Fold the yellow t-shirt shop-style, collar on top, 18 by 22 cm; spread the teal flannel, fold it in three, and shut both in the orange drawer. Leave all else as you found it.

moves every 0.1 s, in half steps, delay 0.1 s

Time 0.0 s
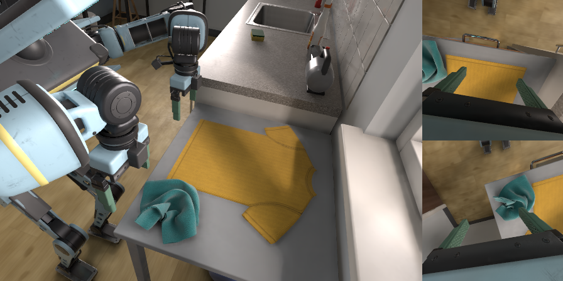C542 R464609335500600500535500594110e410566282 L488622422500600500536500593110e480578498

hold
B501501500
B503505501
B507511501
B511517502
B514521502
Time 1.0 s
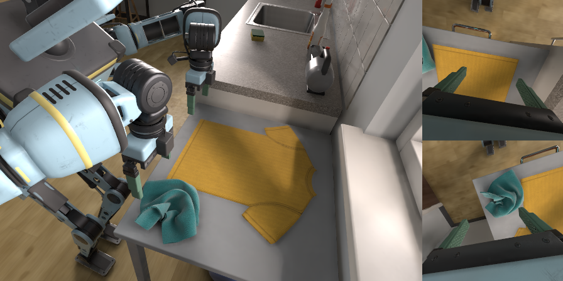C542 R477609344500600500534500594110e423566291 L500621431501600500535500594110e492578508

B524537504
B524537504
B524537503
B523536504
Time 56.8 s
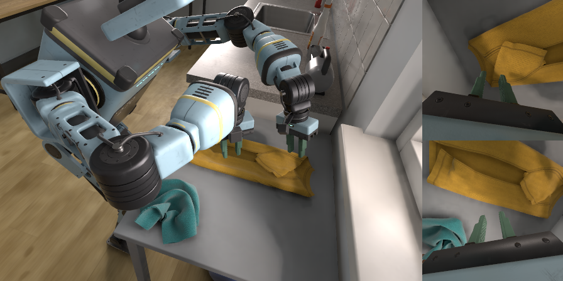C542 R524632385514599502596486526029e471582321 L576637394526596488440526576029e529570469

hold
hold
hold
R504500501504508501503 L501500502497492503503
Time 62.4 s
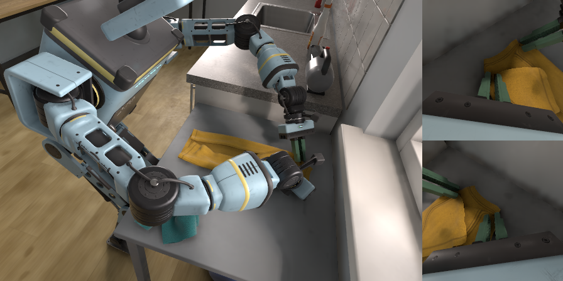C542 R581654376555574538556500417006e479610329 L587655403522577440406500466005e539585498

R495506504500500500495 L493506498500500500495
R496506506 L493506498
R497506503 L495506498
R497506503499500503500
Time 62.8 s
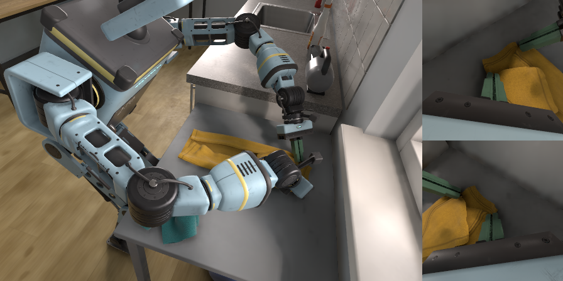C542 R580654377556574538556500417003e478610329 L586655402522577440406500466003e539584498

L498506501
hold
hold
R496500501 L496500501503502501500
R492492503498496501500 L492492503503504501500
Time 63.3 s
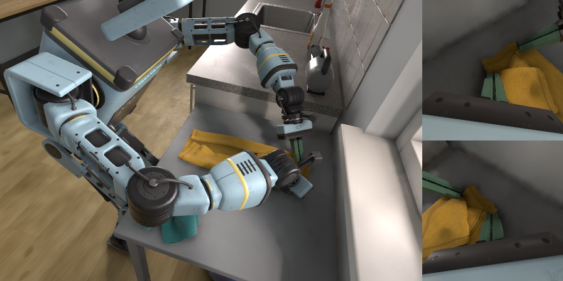C542 R580654378555574538556500417003e478610329 L586655402522577440406500466003e539583498

R491486503 L491486503502504499500
R491480503498496501500 L491482503502504499500
R489478506498494501500 L489480504502504499500
R487478506 L487478505500504500500
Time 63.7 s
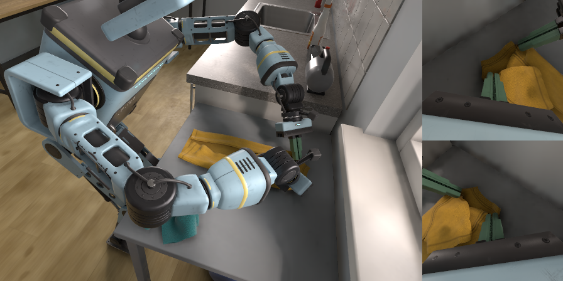C542 R578652378554575538558499419002e478609328 L584652403521578441405501468003e539582499

R485478505497496499500 L485478505502504499500
R482476504497494499500 L485478505502506499500
R482476504498494501500 L482476504501506497500
R481476507500494500500 L481476507501506497500
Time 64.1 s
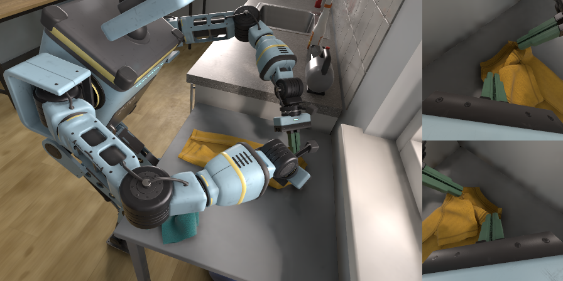C542 R575647379553575539561497421002e476606325 L581647404519578441404502472003e538578501

R480474509497492499500 L479476505501508497500
R477472508497490499500 L477474506501510497500
R474470511495484498500e489480487 L475472509501516496500e495480517
R470466510494480496500 L472468510502520493500e493482523
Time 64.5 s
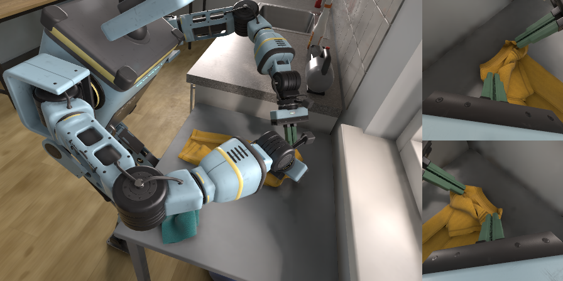C542 R571641381551576541566496425002e474604323 L576642405518579441403505477003e537574505

R466464512494478494500 L467466509502522493500
R465462514494478494500 L465462510501522491500
R460460514494476494500 L462462511503524490500
R457458517494476496500 L460462512503524490500
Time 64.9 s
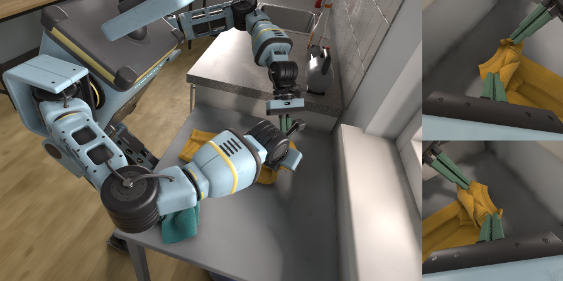C542 R565635383548576544575490435002e471600320 L571636407513578439401510490003e535571510

R457460515494476496500 L458464513502524493500
R457462515494476494500 L458466513502524493500
R455468516494476494500 L456470513501524491500
R453474516494476494500 L456474513501526491500
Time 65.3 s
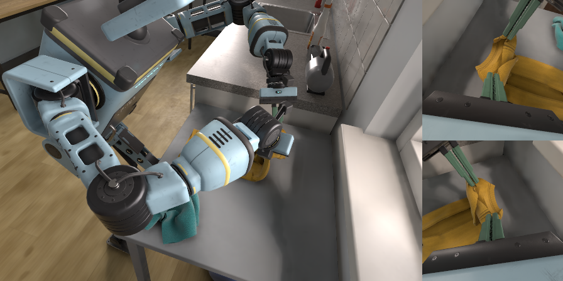C542 R554625387543576549586483451002e468597317 L561627410507579439402517510003e534568516

R455480516494474494500 L457482515503526490500
R456488513492474494500 L458490514503524490500e493492517
R457496515494476494500 L460498514499524492500e494496519
R460502514497480492500 L464502512498522494500e496504520
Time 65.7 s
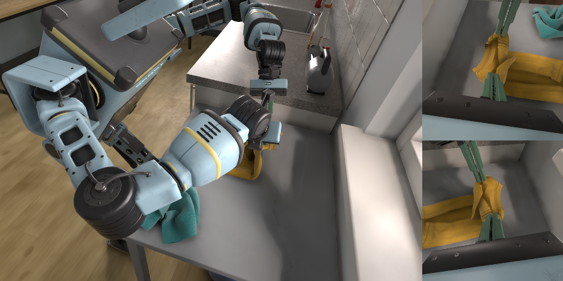C542 R544621390537576552592477469002e465595314 L552623413502579439407524528003e532566521

R475504509499488496500 L477504508499512496500e499508511
L492502503499504498500
L500500500
hold
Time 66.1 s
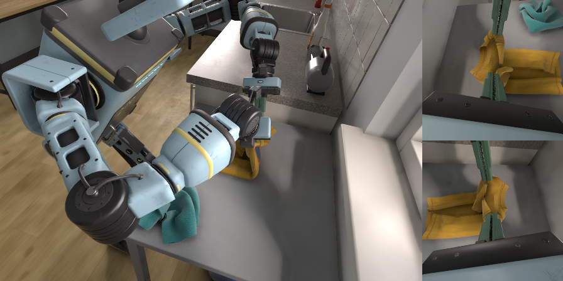C542 R539621391535576555594473478002e462596313 L547623415499579438411527537003e532567523

hold
hold
hold
R483508506499490496500 L485506505499510496500
R464514512497480492500 L468512511497518492500
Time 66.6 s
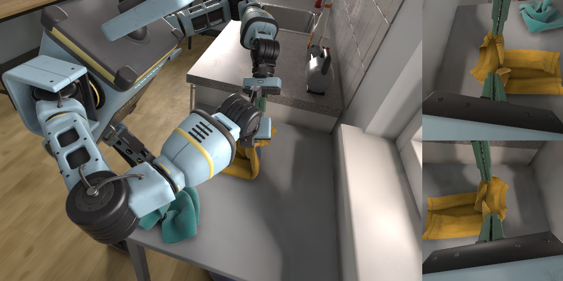C542 R539621392535576555594473478002e462596313 L546623415498579438411528537003e532567523

R456520513497478492500e478510486 L458518514497522492500
R456522513497478492500e482508489 L460520514497522492500
R458524513497478492500e479512488 L462524513497522492500
R460526514499478492500 L464524512497522492500
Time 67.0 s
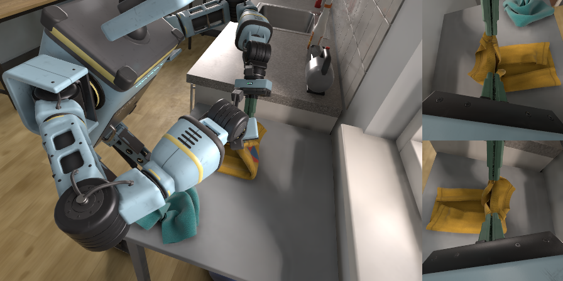C542 R529626394530575558594467494002e458598310 L538627417493577437420534550003e531570527

R462526513499480492500 L464524512497522492500
R462528511497480492500 L464526512496522495500
R463526511495480493500 L466524512496520495500
R465524510498480494500 L470522510497520492500
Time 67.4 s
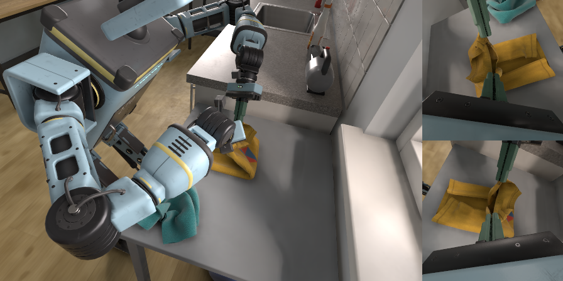C542 R521631397526575561592461509002e454602308 L531632420487576437431539561003e532574530

R469522509499482496500 L472520510497516492500
R471520508501486496500 L472520510499514496500
R472520510501490496500 L474520509497512499500e499504509
R474520509501492496500 L474518509497510499500e498502507
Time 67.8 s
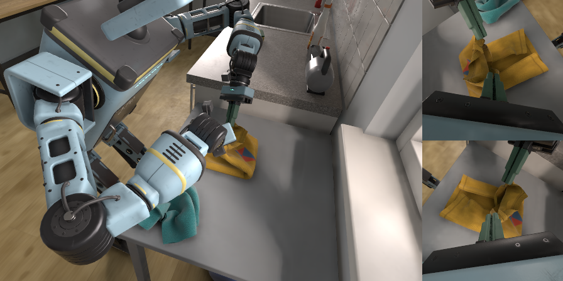C542 R515635398521574564589458519002e452605307 L525636422484576437439542567003e532578532

R475520509499490498500 L475518509497508497500e499508509
R477518506499492498500 L477516508497508497500
R479518505501492497500 L481518507499508498500
R479518505501492497500 L481518507499508498500
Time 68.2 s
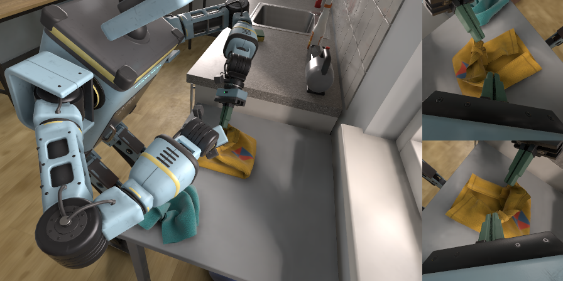C542 R509640400519574565586456525002e449607307 L519640424480575436445545570003e532579534

R481516507501492497500 L481516507497506499500
R483516506501494497500 L483514506497506499500
R485516505501494497500 L485514505499506498500
R486514503499494498500 L487514505499506498500
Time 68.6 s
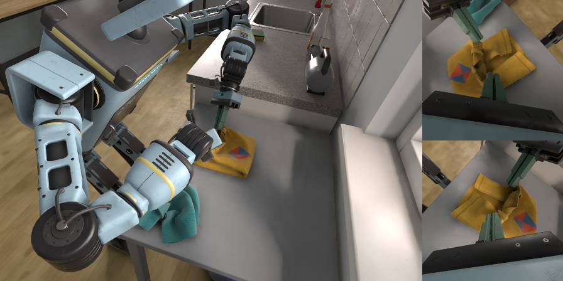C542 R505644402517572567584454529002e447610306 L516644425478574437449547572003e532581534

R490508501 L492510503
hold
hold
L500498500
hold
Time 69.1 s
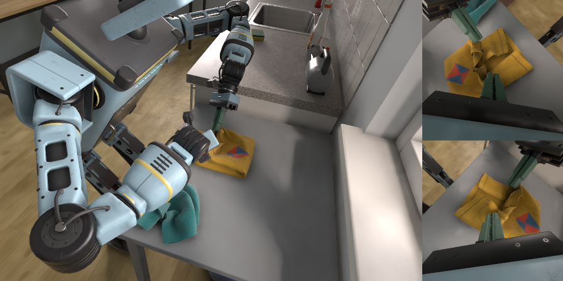C542 R504645402516573567583454531002e446610306 L514646426477574437450547573003e532582534

hold
hold
R496504501 L496504501
R492506503 L491506503
R488508502 L487508505
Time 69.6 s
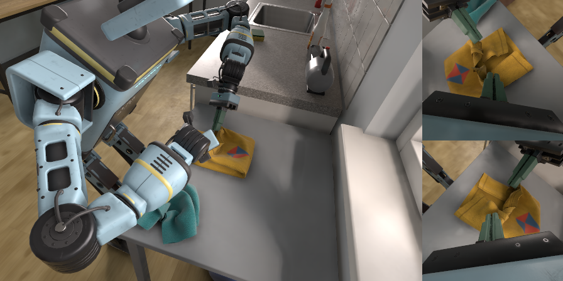C542 R503645402516573567583454531002e446611306 L514646426477574437450547573003e532582534

R484508503e492496496 L486508507
R484508503 L487508506
R486508503 L487508506
R487508505 L487508505
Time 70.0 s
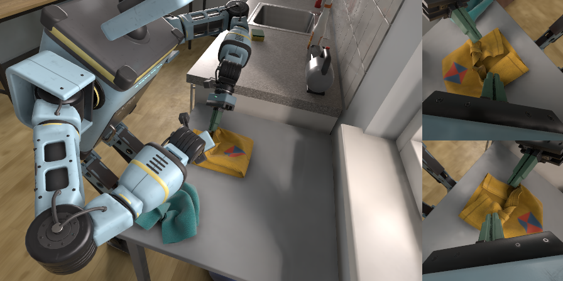C542 R501647403516573567583454530002e444610305 L511647427477574437450547573003e532583535

R489506504500500500510 L489506504500500500510
R492502501 L493504505
R493500498500500500511 L495500504500500500513
R493498498 L496498506e497492503
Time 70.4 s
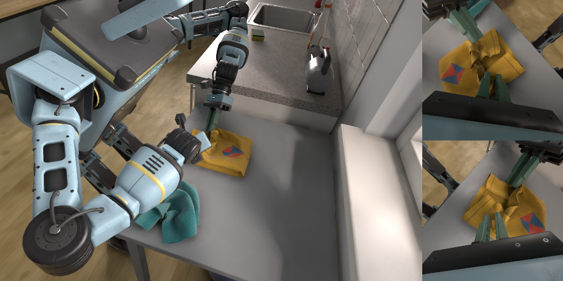C542 R498648403516573567583454530012e443611305 L509649428477574437450547573013e531583535

R492496496 L496494508
R490492491 L496492512
R490490489 L497490516
R489486487 L500488517
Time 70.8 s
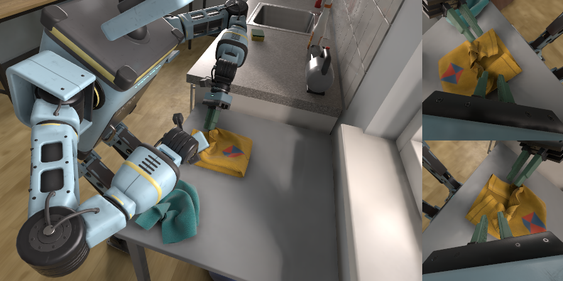C542 R497647402516573567583453530023e441610304 L508648430477574437450547573022e530582537

R491484486 L501484516
R494482489 L502482512
R497478492501502502497 L503480508501500502497
R506476494498510507500 L508478504506490506497
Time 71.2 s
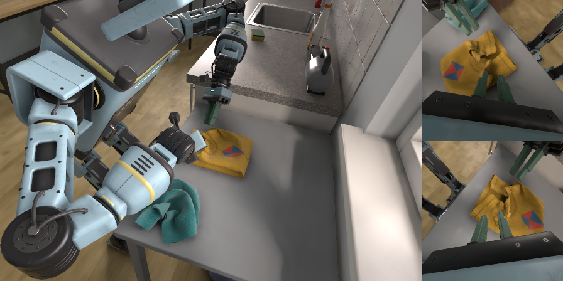C542 R495644399516573567583454530023e438608302 L508645433477574437450547573022e528581542

R516476492496520514500 L514476497512478511500
R528476490498526518500 L520474491513474512500
R534476488498526518496 L526476489512476511497e500464483
R537476491497522516500e530478507 L528476490511478509500e500468483
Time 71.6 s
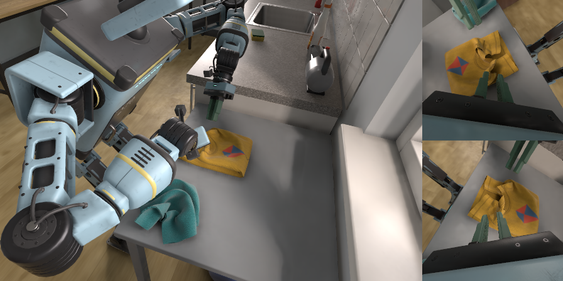C542 R498639398518575564590461520020e440605303 L511639433480577439439539569019e528577541

R536478494496518512500 L524478490510482509500
R522488497498512507500 L514488493506488506500
L506498498
hold
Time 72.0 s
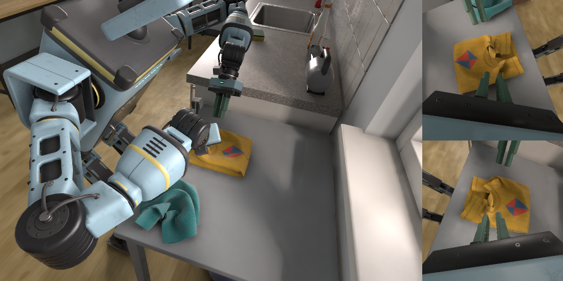C542 R505635396519578559595470508016e446602304 L516635431483580442428530562016e528572538

R500500500 L500500500
R502500499 L502500499
R511504500499502504500 L508504493501498504500
R522508503499504511500 L516508486505496509500
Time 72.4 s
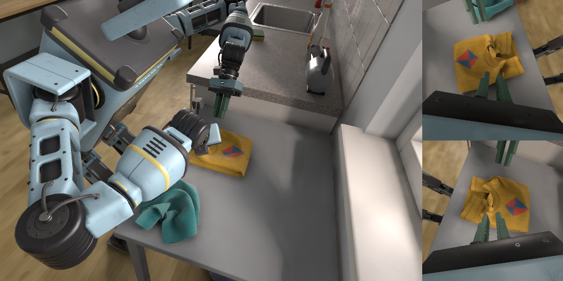C542 R505635396519578559595470508016e445602304 L516635431484580442428530562016e528572538

R529512505500506513500 L519512481508494510500
R528512503501506515500 L521512480508494510500
R525512504501508515500 L519512481508492512500
R525512506501508515500 L517512481509492514500
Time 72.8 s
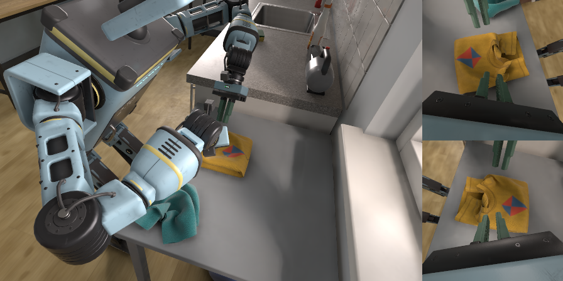C542 R510637397515579559598479504016e451603307 L520637427480581445424522561016e531573532

R523514507501508516500 L518514483509492514500
R522516507501508516500 L516514484509492514500
R517516507500508517500 L509514484509492514500
R513516508500508517500 L506516485509492514500
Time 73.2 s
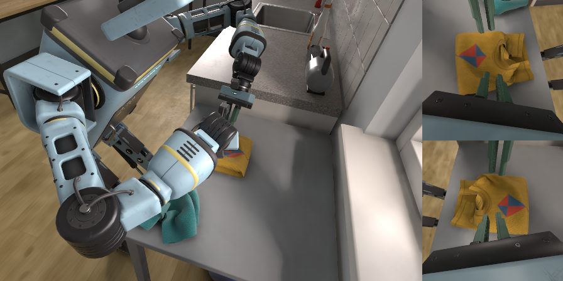C542 R515640398508580559600491498016e458604310 L523640423475583450418510557016e533576526

R508518510500506513500 L502518487506494511500
R504520511500504506500 L499520490504496505500e505502479
R502522512501502502500 L496522489e504498482
R502524512 L496522489
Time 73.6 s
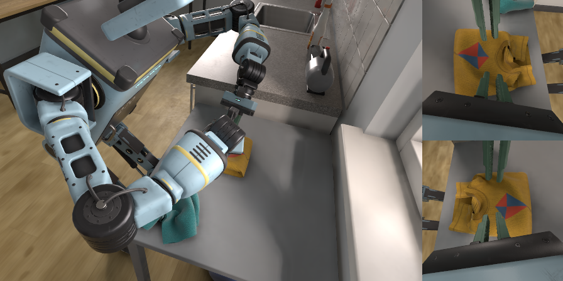C542 R517643400503581558600500494016e462605313 L524644421470583452415500553016e535577521

R499524511 L497524491
R500520511e503500501 L497520492
R494514508e503498501 L497514497
R491508505500498500500 L494508500
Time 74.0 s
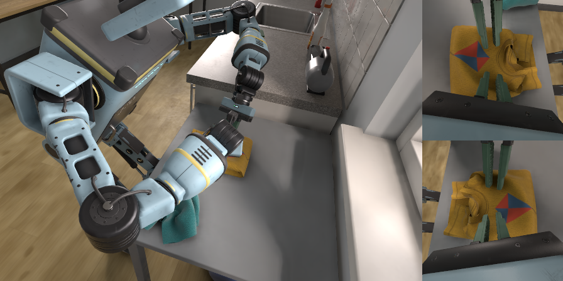C542 R517648403503581559600500494016e463607314 L523649418471583453415500553016e536579518

R484504503 L486506507501502502500
R475502502500496500500 L477504512501504502500
R469502502500496500500 L469502515500504500500
R465502504500496500500 L466500518499504498500
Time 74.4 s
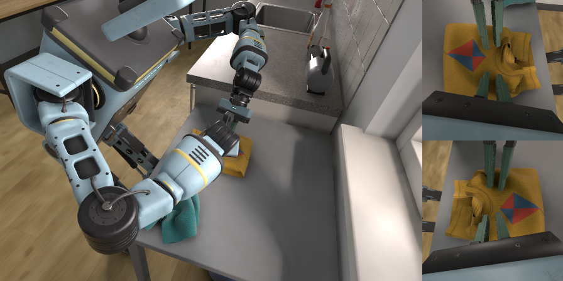C542 R514650404502581559600501495016e462608313 L520650420469583453416500554016e536579519

R463502504500496500500 L464502519500504500500
R463502504500496500500 L466502518500504500500
R465502502500496500500 L468502517500504500500e496492506
R466502501500494500500 L470502517500506500500e496492508
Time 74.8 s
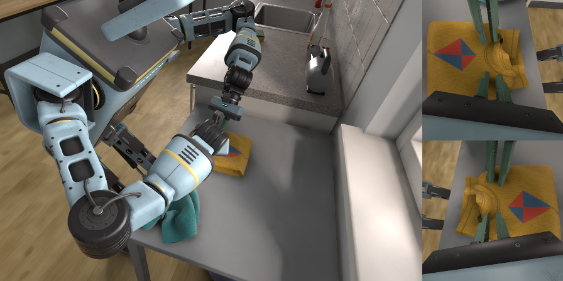C542 R506650404501581559600500498016e458608311 L513651423469583454418500557016e535578521

R466502501500494500500 L470502517500506500500e497494510
R466502501501494502500 L472502516500506500500e497494510
R466502501500494500500 L472502516501506502500
R468502500500494500500 L472504516501506502500
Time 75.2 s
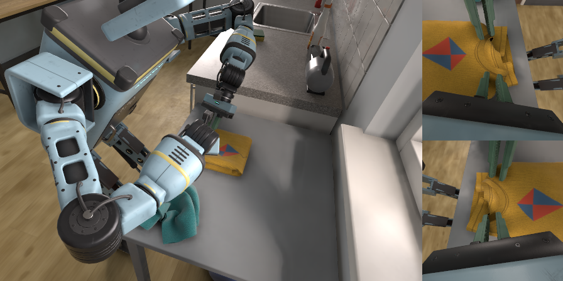C542 R499650404498581559600500502016e455608309 L506651427467583455420501560016e535576523

R470502500500494500500 L474502516500506500500
R471502502500494500500 L476502515500506500500
R471502502500494500500 L476500515500506500500
R471500502 L476500515500506500500
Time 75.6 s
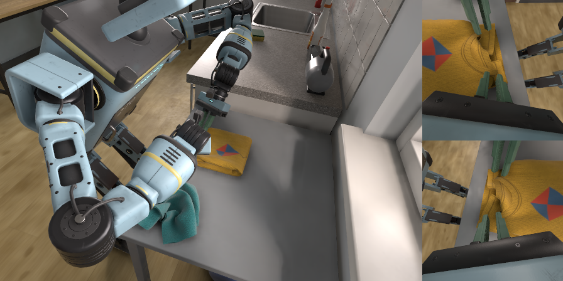C542 R492651404496581559600500506016e452609308 L501652430464583457423500564016e534576524

R473500501501496502500 L477500512
R475500502501494502500e492494496 L479502512500504500500
R481500500500494500500 L485502512500506500500
R487500498500494500500 L491500510500506500500
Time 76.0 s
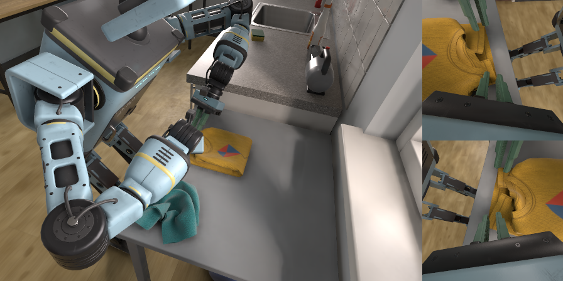C542 R486651405493581559599501510016e450609307 L496652433463583458425500566016e534576525

R492496496 L496496506
R498488494 L499488504
R500480494 L504480505
R501474496 L506474504
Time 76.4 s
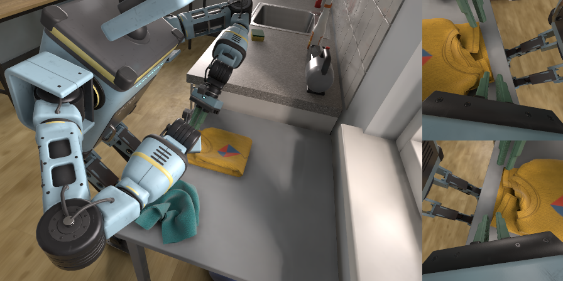C542 R485650404492581559599501513016e449608306 L495651435462583459427500568016e533576527

R504470494 L507470502
R506470494 L507470502
R505482496 L504482501
R502494499 Le498492501
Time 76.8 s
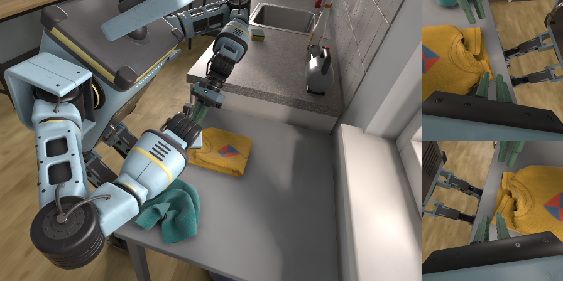C542 R485644403492581558599501513016e448605306 L496645435462583459427500568016e532574530

hold
L500500500
hold
B498497500
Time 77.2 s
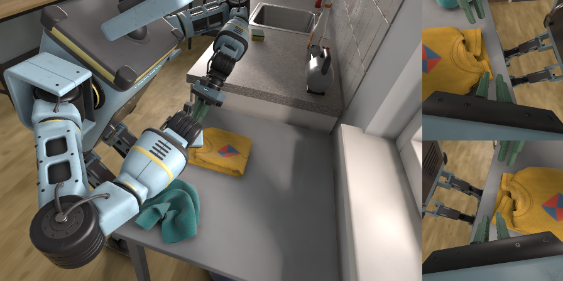C542 R485643403492581558599501513016e448605306 L496644435462583459427500568016e531573530

B494491501
B489484501
B485478501
B481473501
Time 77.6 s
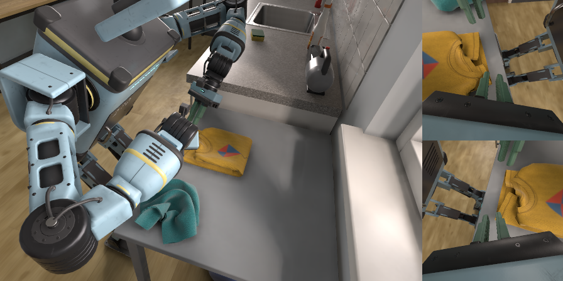C542 R481643400492581558599501513016e445605303 L492644432462583459427500568016e528573528

B479469502
B477466502
B476465502
B476465502
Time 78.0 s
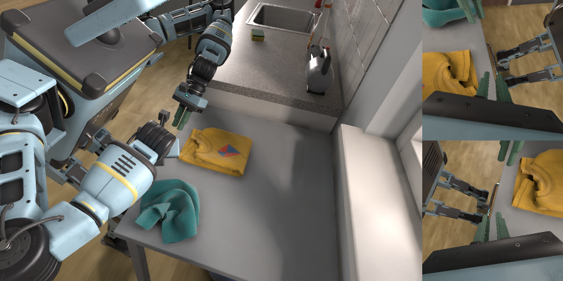C542 R468643390491581558599501513016e434605294 L479644423462583459426500567016e515573519

B477466502
B479469502
B481472501
B484477501
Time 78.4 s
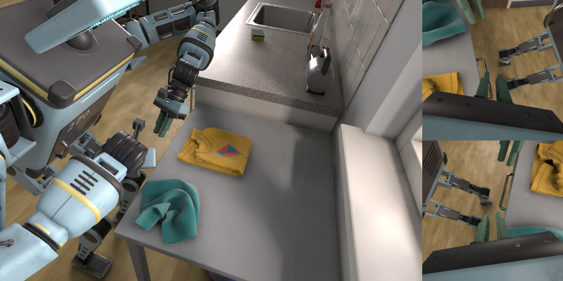C542 R455643380491581558599501514016e420605284 L465644413463583458426500567016e501573509

B488483501
B492489501
hold
hold
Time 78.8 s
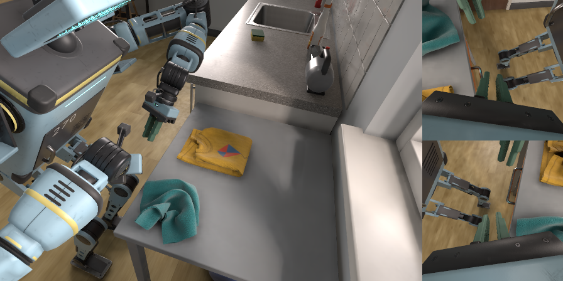C542 R448643375491581558599501514016e413605278 L458644408463583458426500567016e493573503

hold
R513494508500508500500 L514494510502498499503 B500500500
R526490515500518500503 L527488518504496499507
R534488520500522500500 L537486524503494497500
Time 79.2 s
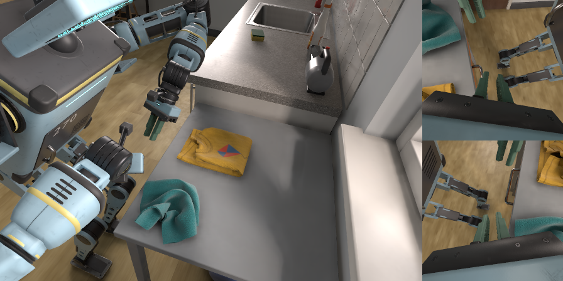C542 R450643376492581559599501512016e414604278 L460643409463583459425500566019e492573504

R539488521500524500500 L542486526503494497504
R541488522500526500500 L547484527503494497500
R541490522499528498500 L547484527503492497505
R542492524499528498500 L551486527503492497500
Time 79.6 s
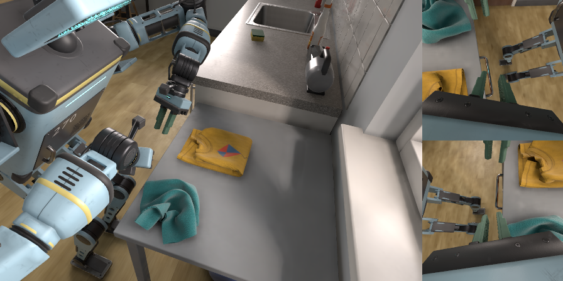C542 R458640381504581559600501492019e419603281 L470640415467585459422500563032e489574512

R544494524500530500503 L553488527505492496505e485496524
R545496523500530500500 L557490525505492496500e487494517
R545498523499532498500 L556492524505492496507e489500518
R544500524499532498500 L558496523505490496500e494514515
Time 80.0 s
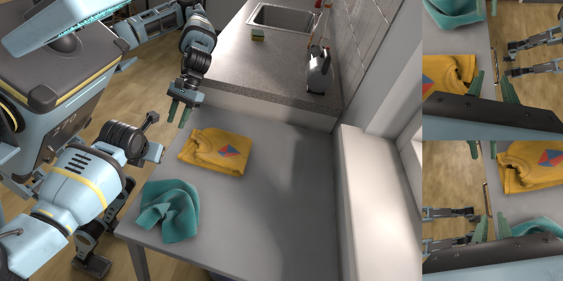C542 R468639386517581556595500470022e426602285 L481637421472587460418500558043e485573517

R543500522500532500500 L560498522507490496511e499516509
R542504520500532500500 L562500522511488494500
R542508520498532501503e535496529 L561500520513486494511
R540512520498532501500e535498530 L561502518513484494500
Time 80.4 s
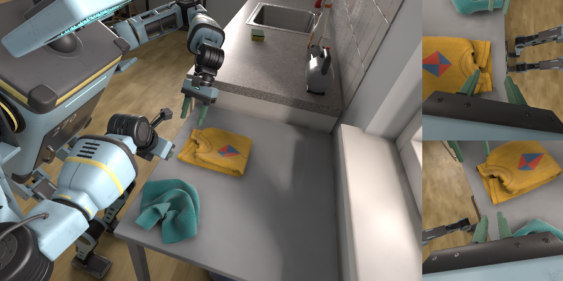C542 R477640391530581550586500448022e433601290 L494637426478590463414500551062e484576520

R538512519500530500500e534498533 L560502516511484494509
R535516518500528500500e532504534 L559502514511486494500
R535518516500528500500e528512533 L559500512511488494508
R532518515498528501500 L556500511511488494500
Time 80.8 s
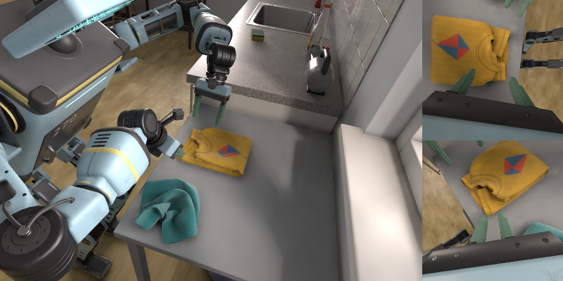C542 R485642395540582542572500431025e440601297 L507637429485594469409499541081e485574517

R530518513498526501500 L551502508509488495507
R525520513500522500500 L547504508509488497500
R520518510500518500500 L542502505507490496500
R512510504500512500500 L526500502505494496500
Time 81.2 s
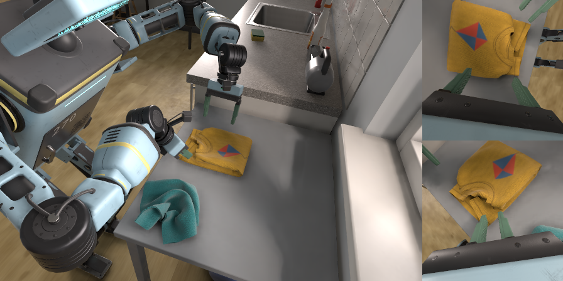C542 R491647398546582534559500419025e446604304 L518637431490596474405499533090e487572514

hold
R500500500
hold
hold
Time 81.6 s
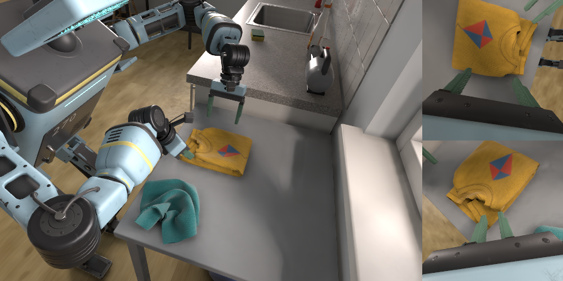C542 R492647398547582532556500417025e447605306 L520637431492597476405500531090e488572512

hold
R503506501
R505514503
R506518504
R508518504
